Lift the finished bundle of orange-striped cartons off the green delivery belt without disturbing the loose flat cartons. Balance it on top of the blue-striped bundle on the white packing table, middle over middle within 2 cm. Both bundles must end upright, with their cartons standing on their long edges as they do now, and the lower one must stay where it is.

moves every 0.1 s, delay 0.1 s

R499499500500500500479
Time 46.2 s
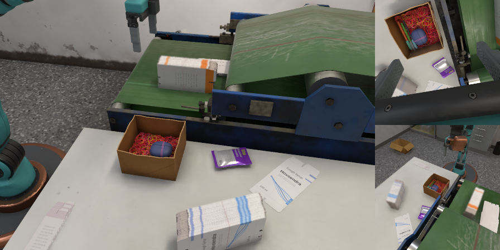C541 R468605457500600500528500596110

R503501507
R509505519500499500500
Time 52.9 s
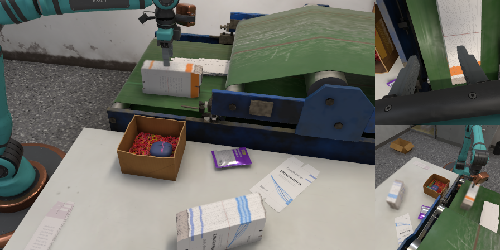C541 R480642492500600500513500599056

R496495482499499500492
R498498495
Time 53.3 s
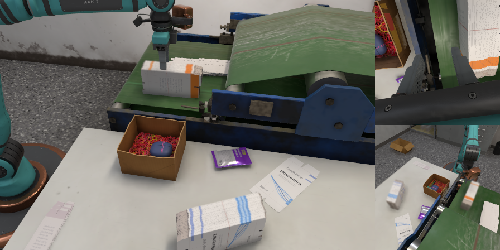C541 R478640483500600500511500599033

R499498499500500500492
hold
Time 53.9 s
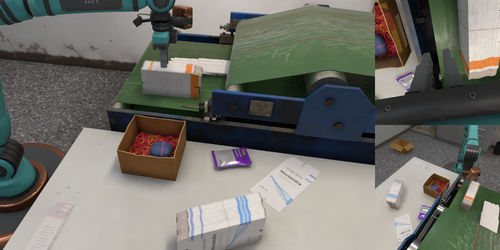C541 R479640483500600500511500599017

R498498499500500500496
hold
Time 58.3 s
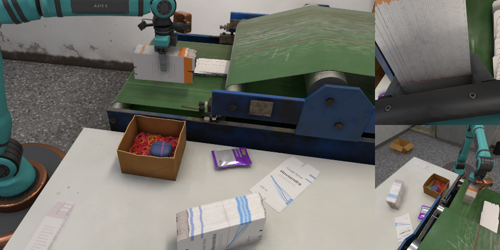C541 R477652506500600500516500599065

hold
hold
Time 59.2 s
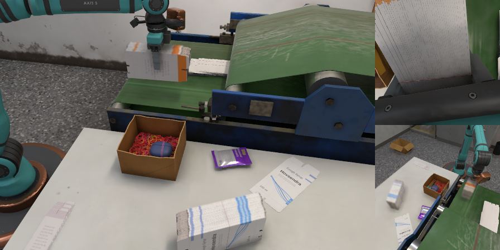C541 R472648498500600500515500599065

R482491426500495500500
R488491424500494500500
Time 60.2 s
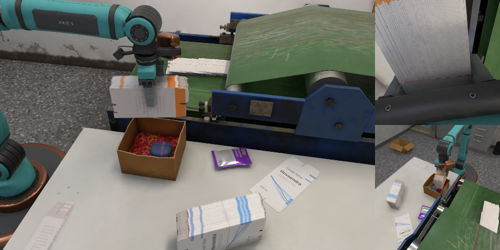C541 R471645440500600501498499600065

R538498432499493500500
R539498433499493500500
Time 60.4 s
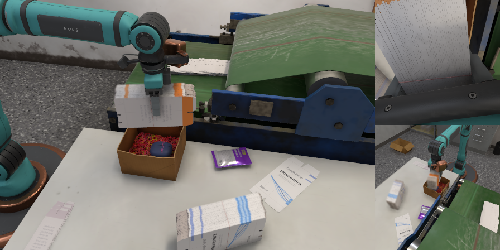C541 R478645426500600501493499600065

R540499434499494500500
R540499435499494500500
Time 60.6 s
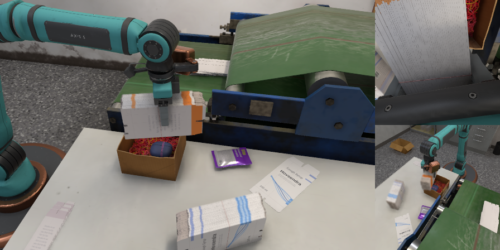C541 R485646416500600501490499599065

R540499435500494500500
R540498435500494500500
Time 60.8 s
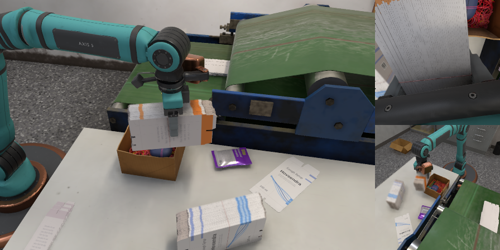C541 R490646408500600501487499599065

R540498435500494500500
R540499435499494499500
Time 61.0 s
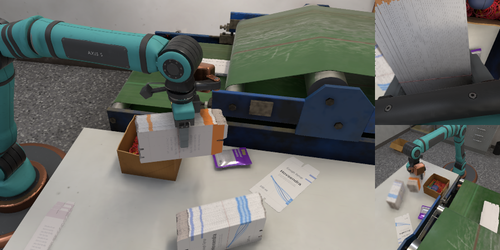C541 R496646398500600501484499599065

R540499435499494499500
R540501436499495500500
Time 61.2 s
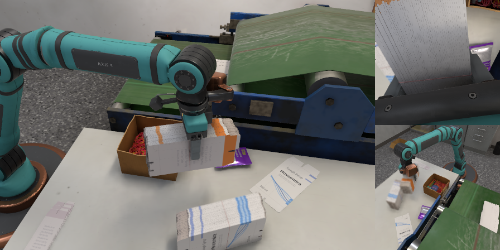C541 R503646387500600501480499598065

R539503437500495500500
R534507445
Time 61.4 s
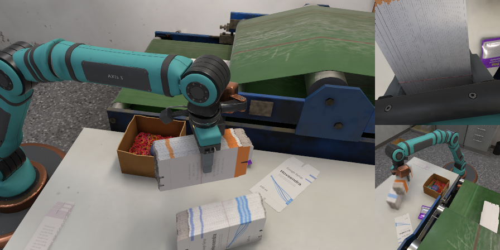C541 R510647377500600501477500597065

R527510455500497500500
R518511470
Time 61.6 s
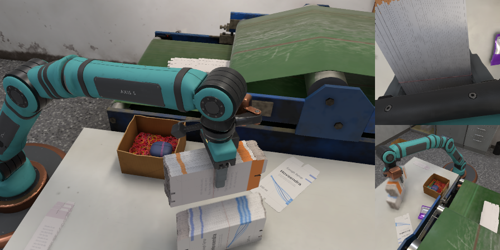C541 R517649365500600501474499597065

R510510483
R505506492
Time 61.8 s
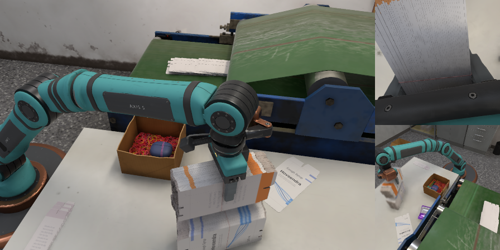C541 R520651360500600501473499596065

hold
R500498500
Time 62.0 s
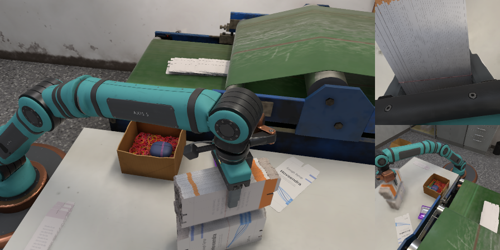C541 R521653358500600501473499596065

hold
hold
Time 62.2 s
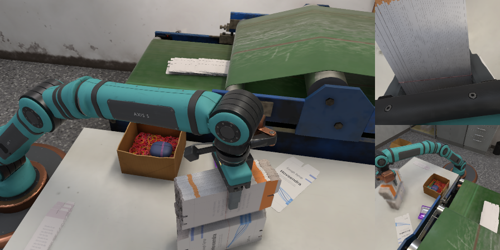C541 R521653358500600501473499596065

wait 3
R499496503
R499496504
hold
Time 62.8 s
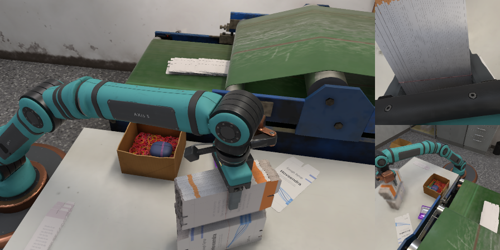C541 R521653358500600501473499596065

hold
hold
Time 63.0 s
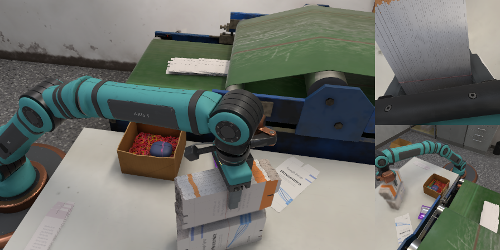C541 R521653359500600501473499596065

R498497501
R496505501
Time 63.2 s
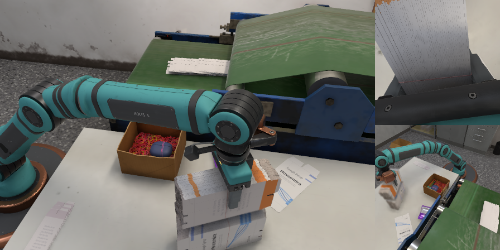C541 R521653359500600501473499596065

R495513500499501500500
R495516500
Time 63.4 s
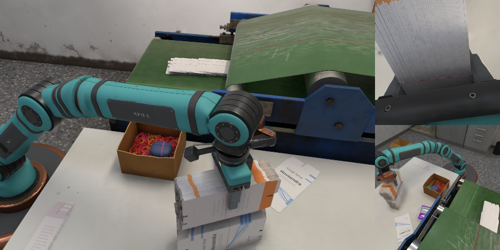C541 R521655359500600501473499596065

R496514500
R497510501
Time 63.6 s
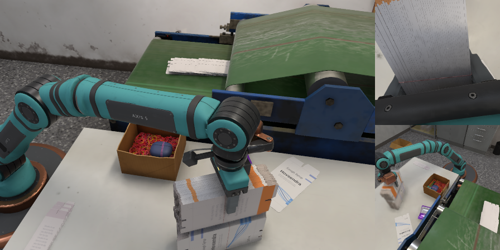C541 R520658358500600500474500597065

R498507501
R499503501
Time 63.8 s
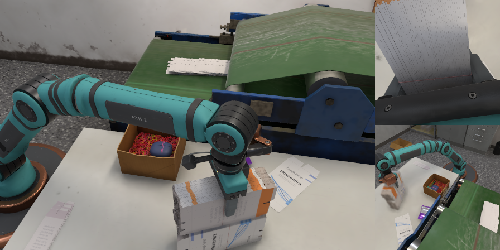C541 R520660358500600500474500597065

R500503501
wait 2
R500506501500500499522
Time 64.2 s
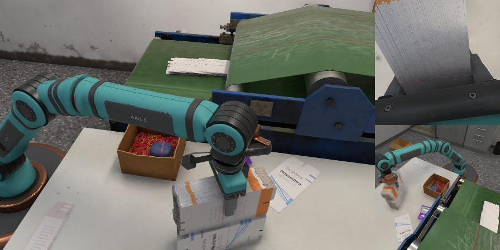C541 R520660358500600500474500597065

hold
R500505501
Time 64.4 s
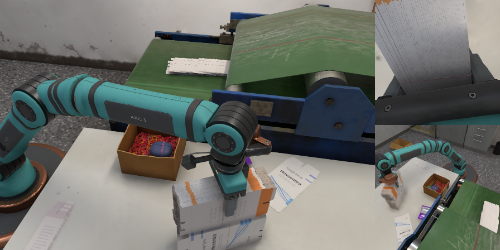C541 R520661358500600500474500597077

hold
R499490501499500499523
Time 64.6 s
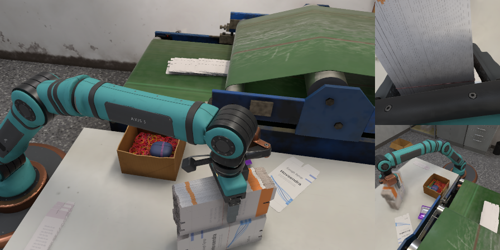C541 R520662358501600500474500597087

R500478500497500496500
R501461500496500494500
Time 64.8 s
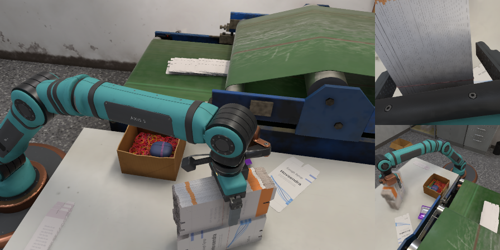C541 R520661358501600500474500597110

R501444501496500492500
R498433502496500492500
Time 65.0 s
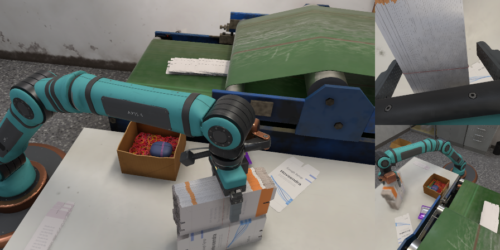C541 R520655358505600498474503597110

R493429505496500493500
R488434506496500494500
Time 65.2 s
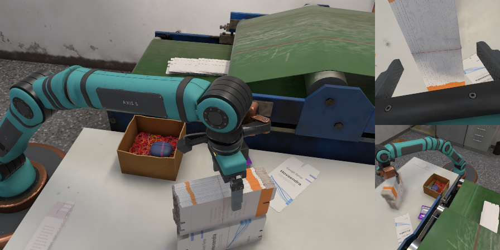C541 R520644358509599496474507596110

R487445508497500494500
R490461506498500495500
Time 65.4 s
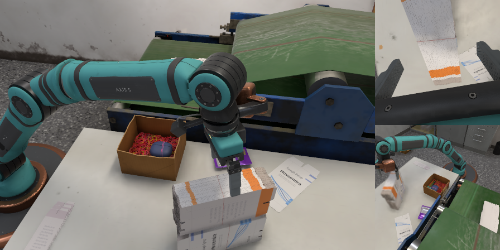C541 R519633359512599494475509596110

R494479504
R497490502
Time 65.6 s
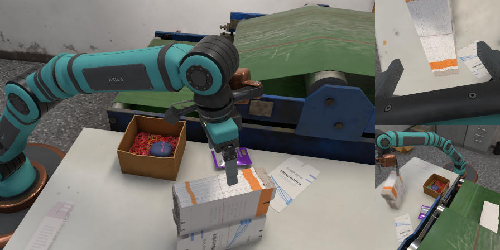C541 R517627360515599493475511596110

hold
hold
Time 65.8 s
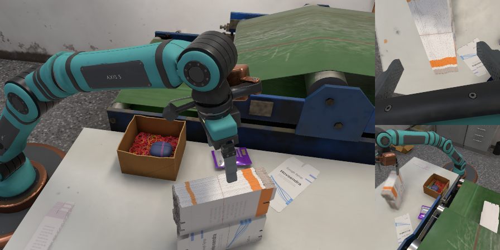C541 R517626360516598492475511596110

hold
hold
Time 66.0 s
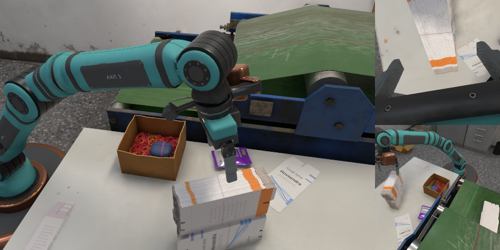C541 R517626360516598492475511596110

hold
hold
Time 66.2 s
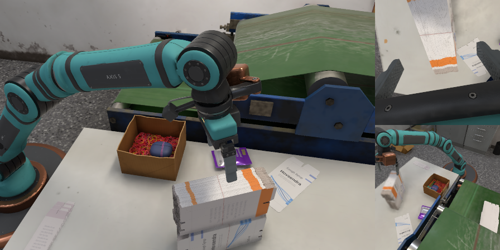C541 R517626360516598492475511596110

hold
hold
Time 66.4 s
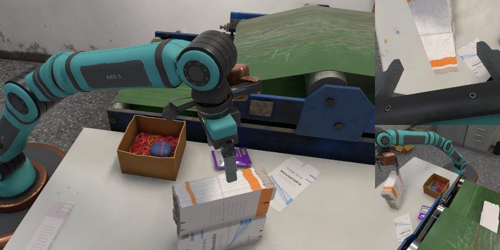C541 R517626360516598492475511596110

hold
hold
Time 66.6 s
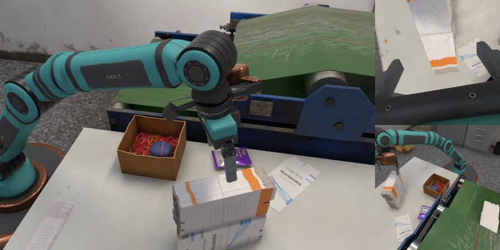C541 R517626360516598492475511596110

done
